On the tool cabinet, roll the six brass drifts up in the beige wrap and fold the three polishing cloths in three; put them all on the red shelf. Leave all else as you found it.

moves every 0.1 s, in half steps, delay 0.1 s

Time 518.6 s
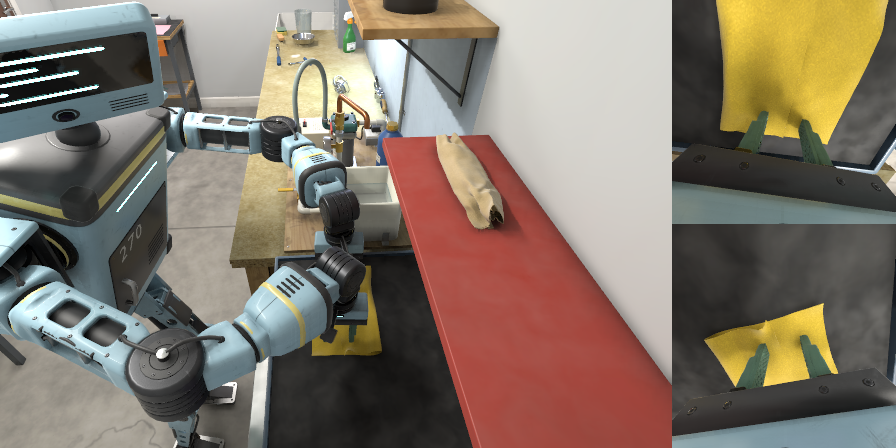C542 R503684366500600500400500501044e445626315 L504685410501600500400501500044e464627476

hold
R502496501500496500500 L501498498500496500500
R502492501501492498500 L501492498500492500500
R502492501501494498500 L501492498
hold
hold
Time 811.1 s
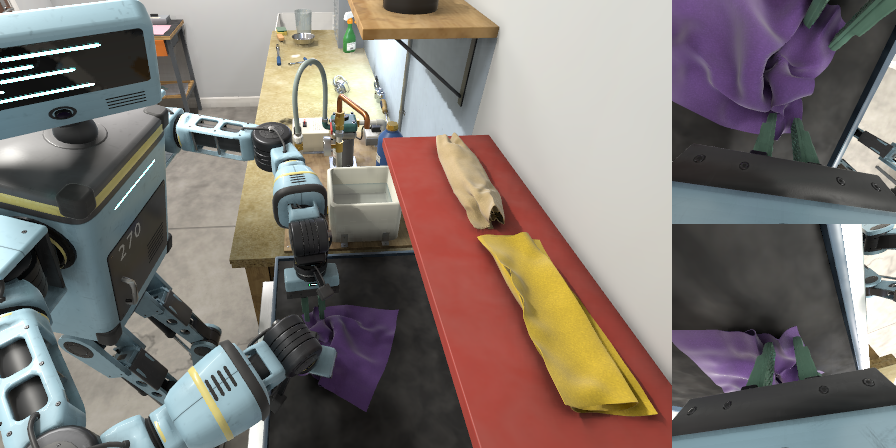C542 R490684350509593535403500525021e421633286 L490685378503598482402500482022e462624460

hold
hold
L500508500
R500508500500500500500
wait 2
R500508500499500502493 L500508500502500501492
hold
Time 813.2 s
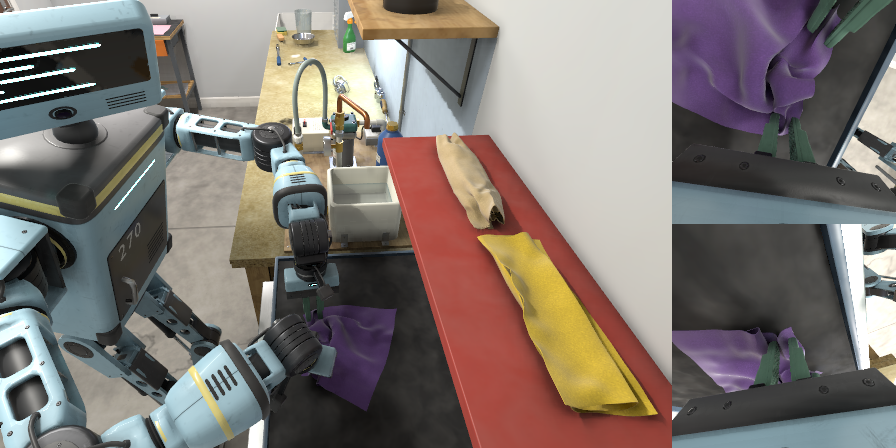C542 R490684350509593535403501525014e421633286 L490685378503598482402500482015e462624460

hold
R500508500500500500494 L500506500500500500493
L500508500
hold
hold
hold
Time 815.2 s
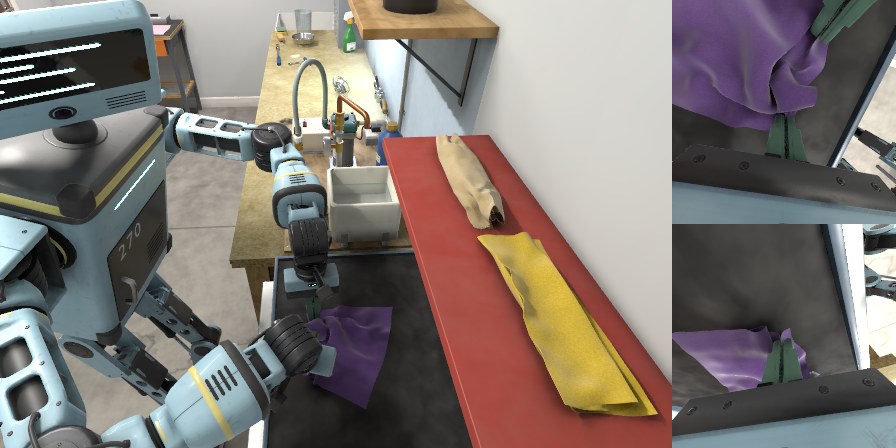C542 R490684350509593535403500524002e421633286 L489685378503598483402500483002e462624460

R503490495498486501500 L501484513503508497500
R503480495498484499500 L498476516503510495500
R503476495498484499500 L497474518503510495500
R503476495496482501500 L498474516503508495500
R504476493496486499500 L500474515503506497500
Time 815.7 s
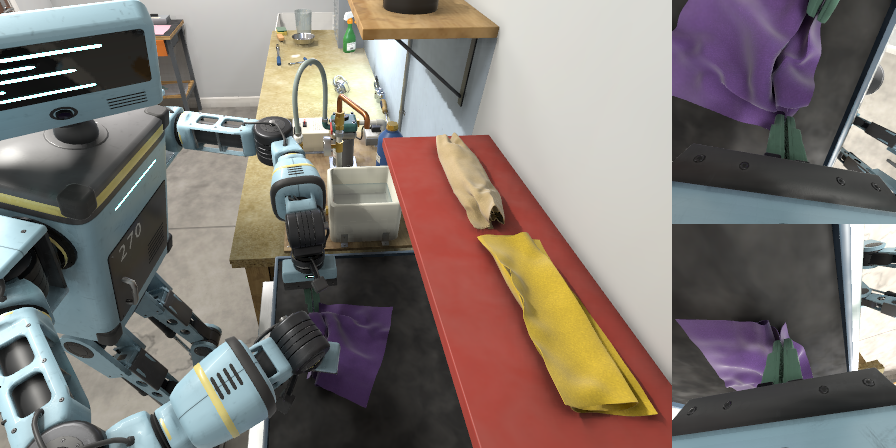C542 R491679348504594534401501511002e424631288 L489679382506599485401505490002e463620464

R504476493497492495500 L500474515503502497500
R504472493498494491500 L500472515501500496500
R503470495498494491500 L501470513502498494500
R503472497498496493500 L501472513502498494500
R503472497498496493500 L501472513499500496500
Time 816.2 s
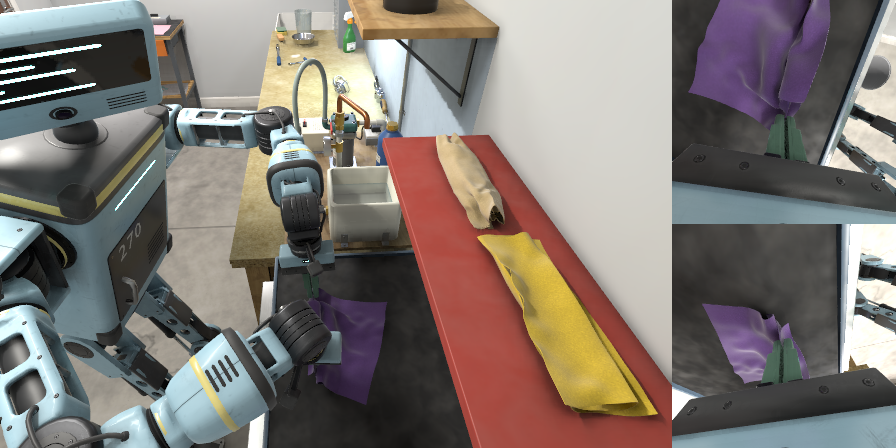C542 R492671347507595532400506503002e423628287 L489671386510599487401509491002e463615468

R502472494498494493500 L503472513499500496500e500476516
R502472494496494493500 L501470513501500496500
R502472494496494493500 L501470513502498494500
R503472495498494493500 L501472513
R503474495498496493500 L503476513501500496500
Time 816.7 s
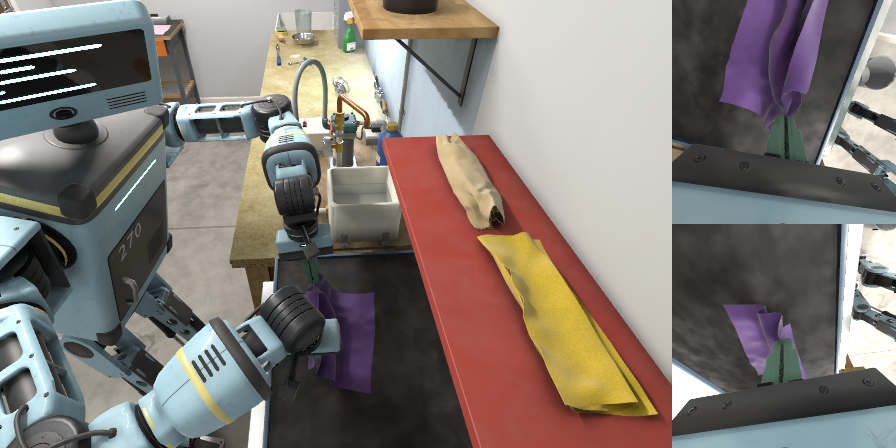C542 R492663346512595530401513498002e422625286 L489663389515598487401514491002e463609472

R502480494497496495500 L501480511501500496500
R502486494497498497500 L501484511
R502490492497498497500 L502490509502498499500
L502496507
R502500492 L500500506502500499500
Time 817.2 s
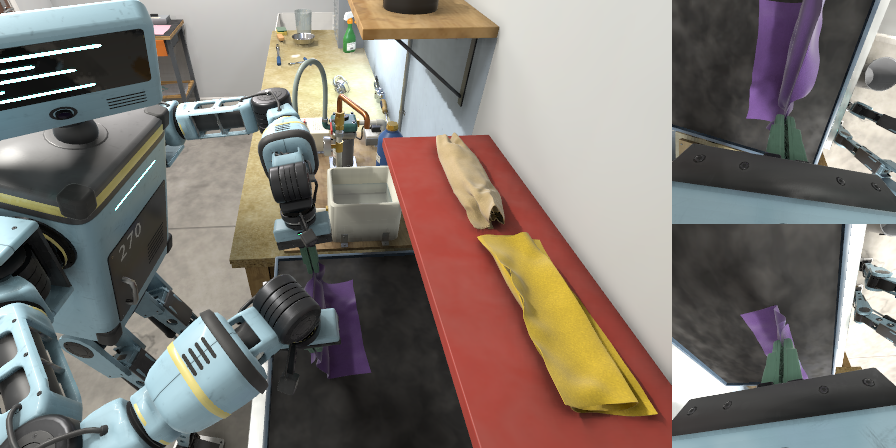C542 R493658346515594530402518494002e422623286 L490658391518598487402516491002e463607473

hold
hold
hold
hold
R493506494499502498500 L497506505502498499500
R488510497497502495500 L489510503503498497500
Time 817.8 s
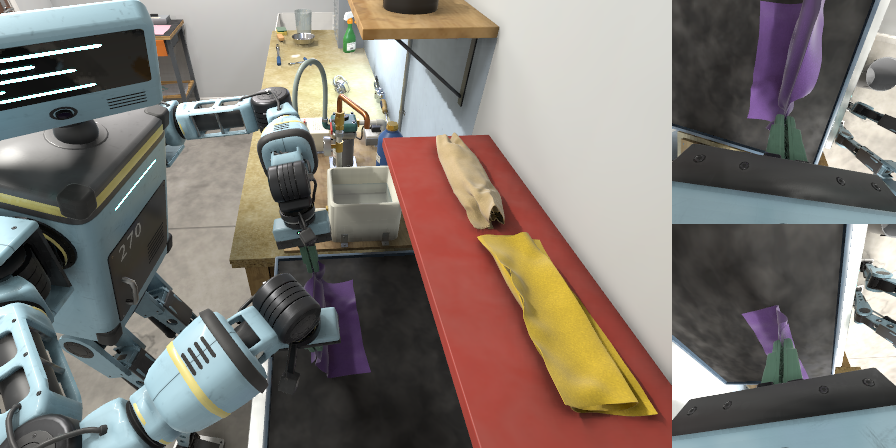C542 R492659346516594530402518494002e422623285 L489658391519597486402518491002e463607474

R482514497497502495500 L483514502503498495500
R480516497498504493500 L479518501504498493500
R476520498498502493500 L477520500504498493500
R476522498498500493500 L475522502503498495500
R474522497498500493500 L475522502502498494500
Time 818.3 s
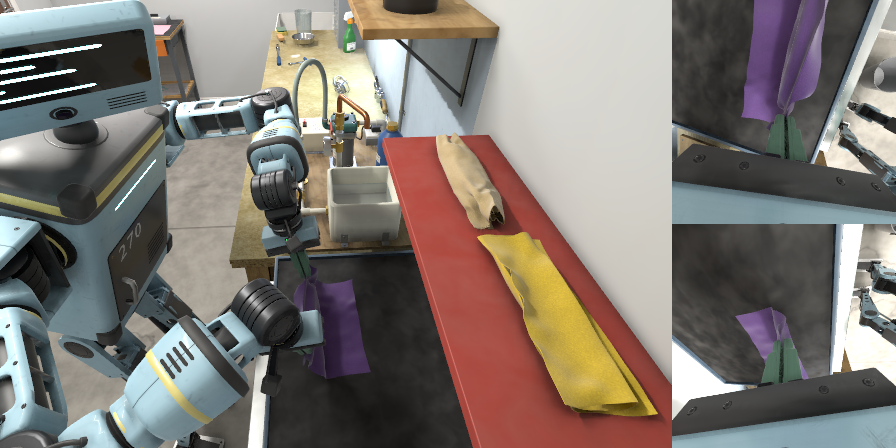C542 R487663346522593529403524494002e416625281 L484663391525596489403524490002e463607473

R474520495500500494500 L475522502502498494500
R474522497500500494500 L473522501502498494500e499496498
R476522498498500493500 L473522501502500494500
R474522495498500493500 L475520502502500494500
R474522497498500493500 L475522502502498494500
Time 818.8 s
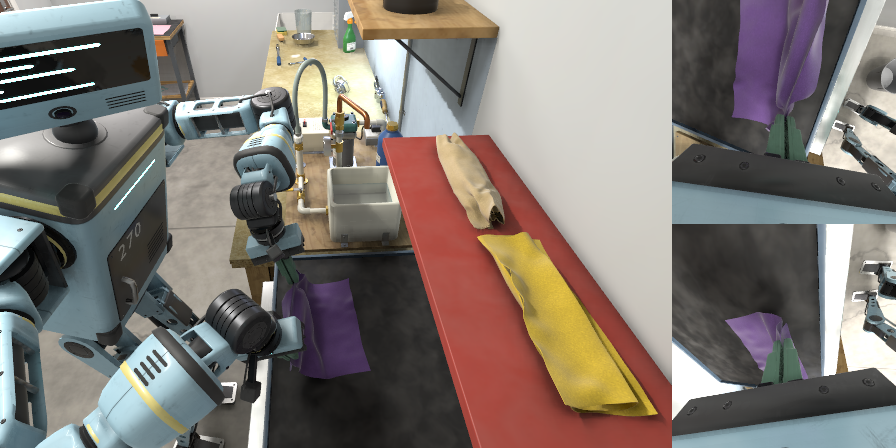C542 R480668346528592528405531494002e409627277 L477668390531595489405529489002e463607473

R474520495498500493500 L475522502502498494500
R474520495500500494500 L473522501502500494500
R474520497500500494500 L473520501502500494500
R474520497498498493500 L473520501502498492500
R474520495496498491500 L473520499502498492500
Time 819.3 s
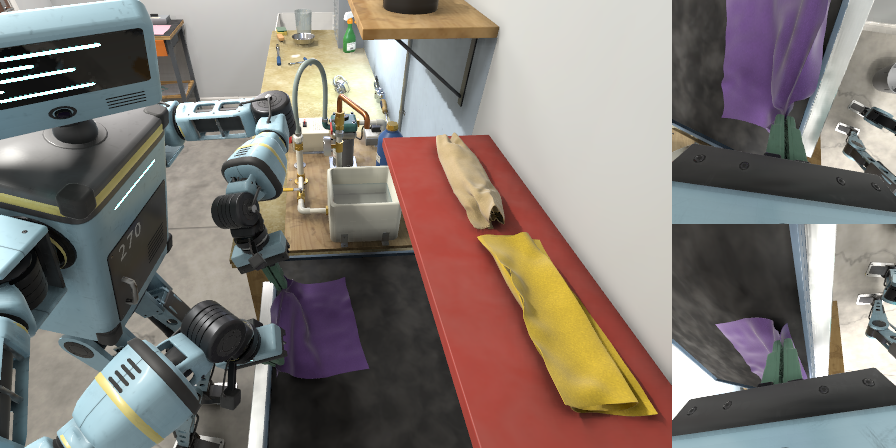C542 R473673346533590528407537492002e402629274 L470673390537592490407535488002e463609470

R474518495496500491500 L475520500502498492500
R476516496498500493500 L477516500502498494500
R480514497498500493500 L479514501502498494500
R485512496 L483512502
R488508497499500498500 L489510501501500496500
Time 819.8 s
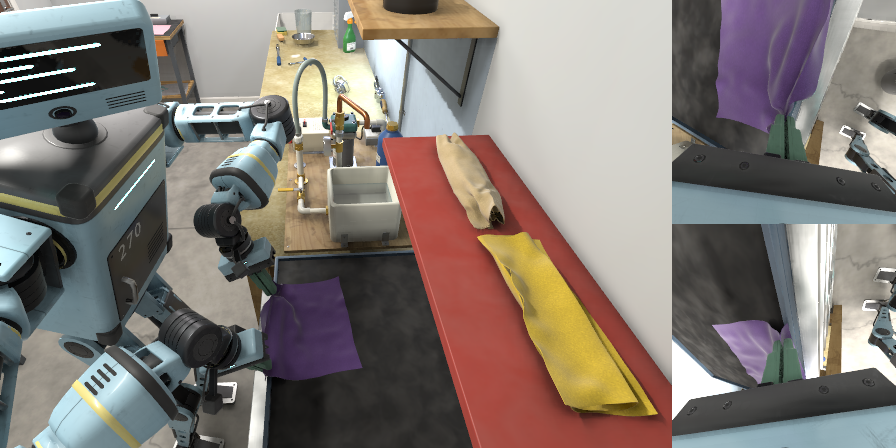C542 R467677345539588527410543491002e395629271 L464677390542590491410541487002e462610467

L493506502
R499504498
L499502502
hold
hold
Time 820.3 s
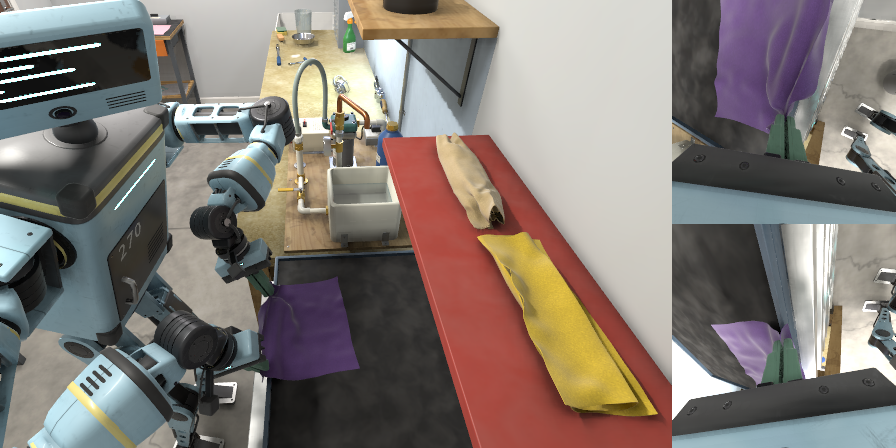C542 R467677345540588527411544490002e395629271 L464677390543590491410542488002e462610466

R499500498500502500528 L499502502502500501528
hold
R501502498
hold
hold
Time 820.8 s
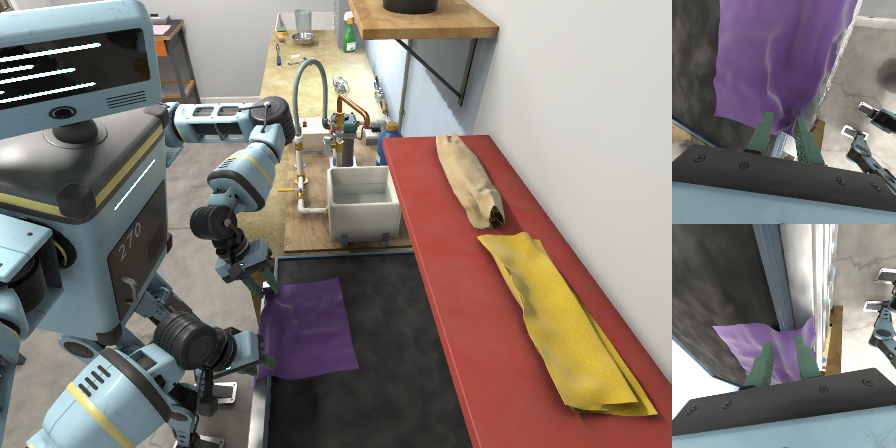C542 R467678345540588526411544491030e394629271 L464678390543590491410542488030e462610466

hold
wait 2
R502492501499498502500 L502492501501500502500
R504484501497498503500 L504484501503500505500
R506476502497498505500e517486505 L506476502503500505500
R508470502496498507500 L505470503504500507500
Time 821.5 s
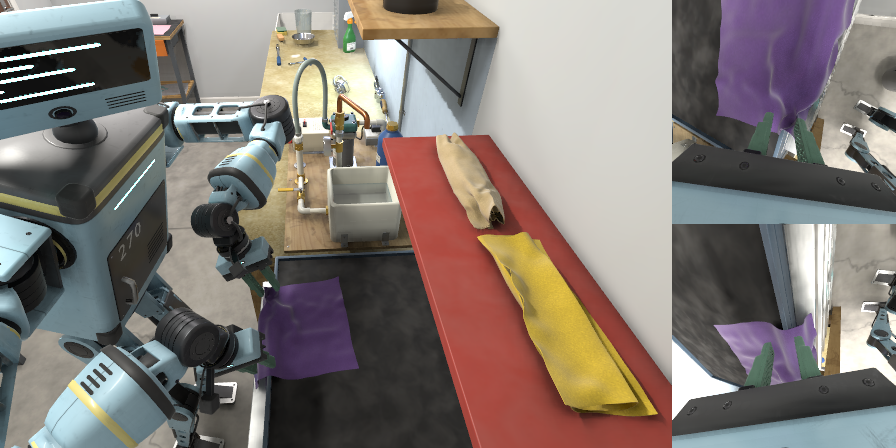C542 R467675345538589526410541489030e397628272 L464675390540591493409540489030e462609467

R508468500496498507500 L507468504504502507500
R508470500496498507500 L507470504504502507500e498478506
R506476502497498505500 L505478503504500507500
R504486501 L504484501
hold
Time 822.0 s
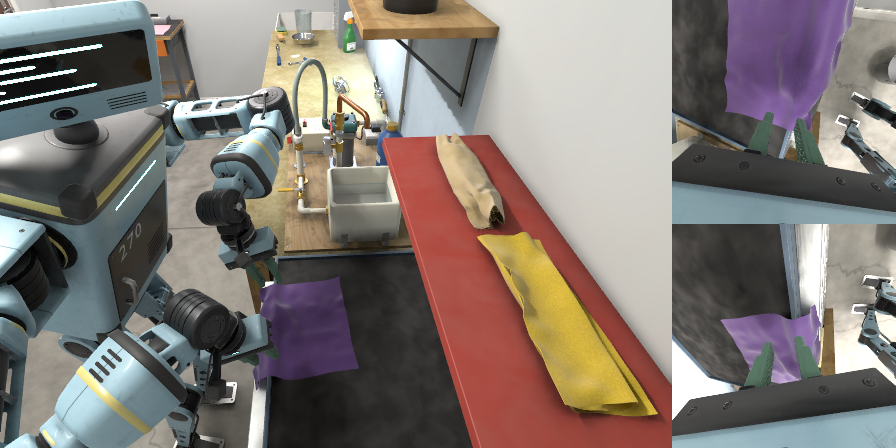C542 R469668345533592523408536487030e401626273 L466668391535594496406534490030e462605468

R500498500500498500500
L500500500
hold
R502500501 L502500501
R512504503499502502500 L510504503502500501500
R521508506 L520508503
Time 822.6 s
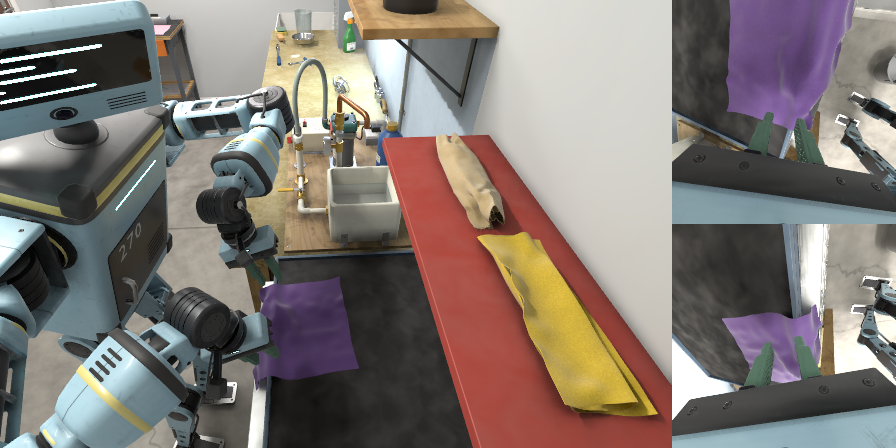C542 R469667345532592523408536486030e403626274 L466667391535594496407534490030e462605468

R531512506499504502500 L528510503503500503500
R537512508499504502500 L534512505503500503500
R543514509499504502500 L536514505503502503500
R545514510499504504500 L538514506506502502500
R545516510499506504500 L540514506506500502500
